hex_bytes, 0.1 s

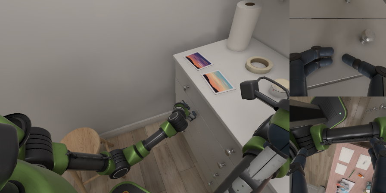R 139 295 82, -20 97 -15, 80 25 54, 126, tips 0 -75 146, 12 74 147, -12 74 147. L 162 805 572, 56 71 42, -36 -24 90, 15, tips 0 16 129, 12 -15 131, -12 -17 132. Camera 1361, -11 74 66, 99 15 0

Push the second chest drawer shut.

8018008008008008000008008008008008008008008008007FD7FD800800800800E1C8008008008008008008008107F8
